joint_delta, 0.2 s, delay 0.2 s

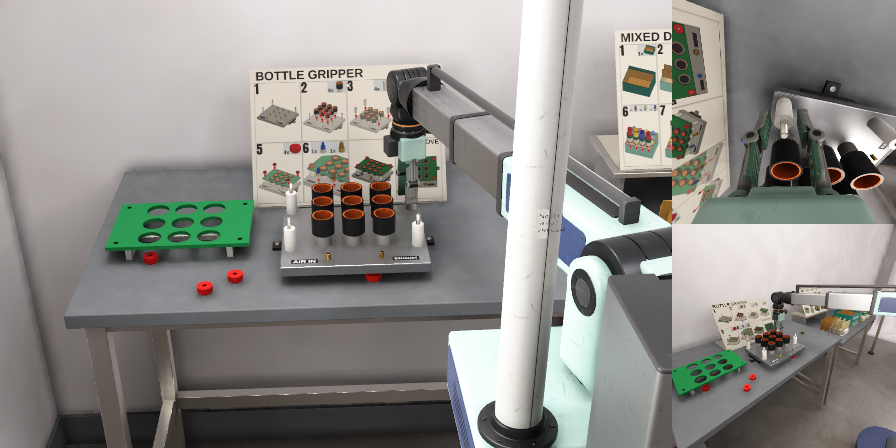R joints -14 87 176 176 0 -87 90, 836 201 78, 0 0 -100, -97 -24 0, 34. Torso joints 698. Camera -847 385 923, 88 -2 -48, -4 -100 -3

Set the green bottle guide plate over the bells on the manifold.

R485549492492480486442500
